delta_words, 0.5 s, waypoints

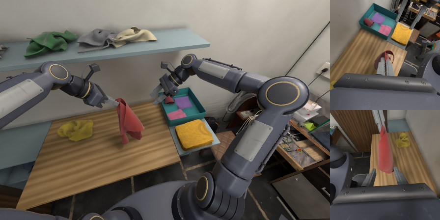R -52 389 437, -73 65 -21, -28 0 96, 52. L -221 370 388, 47 81 35, 63 -3 -78, 2. Base. Camera 1572, 0 73 68, 100 0 0

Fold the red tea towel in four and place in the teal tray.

R left 1 up 4 tipaway 0 L left 2 away 1 tipaway 3 cw 15 tipright 3 close 1
